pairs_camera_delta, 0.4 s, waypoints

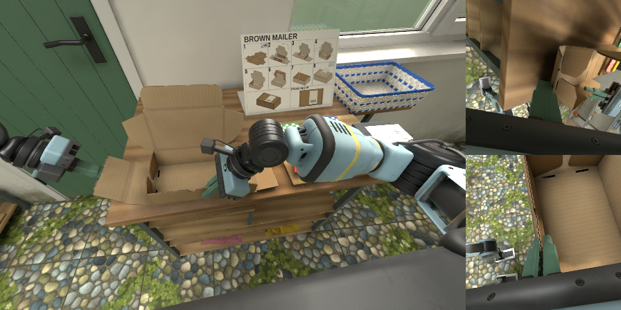R -64 92 461, -62 55 56, -16 -79 59, 3. L -330 50 469, 67 40 63, 73 -52 -44, 0. Base. Head -10 50. Camera 472, 0 -64 -77

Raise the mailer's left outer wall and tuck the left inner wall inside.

R: position x=-3 y=+7 z=+8 rotation rx=+0.2 ry=+2.8 rz=-2.3 grip=-2 | L: position x=+18 y=-6 z=-3 rotation rx=+0.1 ry=+0.0 rz=+0.0 grip=+1 | base forward=+0 left=+0 turn_left=+0.0 | head pan=+0.1 tilt=-0.2
